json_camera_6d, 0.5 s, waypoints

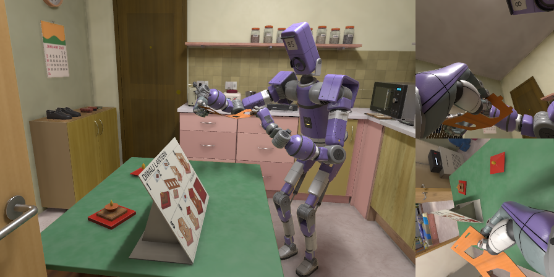R -18 -153 1428, 41 24 -88, -55 83 -3, 0, tips 16 38 124, 21 49 125, 4 49 125, -13 47 122. L 256 -137 1445, -44 -21 87, 24 91 34, 0, tips 15 -40 124, 22 -51 126, 4 -51 123, -13 -49 122. Base. Camera 1303, 2 -97 -25
{"right": {"position": [-0.018, -0.153, 1.428], "rotation": [-0.726, -0.499, -0.474, -0.553, 0.833, -0.029], "gripper": 0.000, "thumb": [0.016, 0.038, 0.124], "index": [0.021, 0.049, 0.125], "middle": [0.004, 0.049, 0.125], "ring": [-0.013, 0.047, 0.122]}, "left": {"position": [0.256, -0.137, 1.445], "rotation": [0.865, -0.359, 0.350, 0.239, 0.909, 0.341], "gripper": 0.000, "thumb": [0.015, -0.040, 0.124], "index": [0.022, -0.051, 0.126], "middle": [0.004, -0.051, 0.123], "ring": [-0.013, -0.049, 0.122]}, "base": [0.000, 0.000, 0.000]}

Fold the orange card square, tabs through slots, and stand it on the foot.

{"right": {"position": [-0.021, -0.163, 1.429], "rotation": [-0.476, -0.783, -0.401, -0.805, 0.571, -0.159], "gripper": 0.000, "thumb": [0.017, 0.064, 0.113], "index": [0.018, 0.029, 0.114], "middle": [0.004, 0.047, 0.125], "ring": [-0.012, 0.043, 0.120]}, "left": {"position": [0.230, -0.137, 1.422], "rotation": [0.756, -0.635, 0.160, 0.528, 0.735, 0.427], "gripper": 0.000, "thumb": [0.018, -0.068, 0.112], "index": [0.019, -0.032, 0.117], "middle": [0.004, -0.048, 0.122], "ring": [-0.012, -0.044, 0.119]}, "base": [0.000, 0.000, 0.000]}
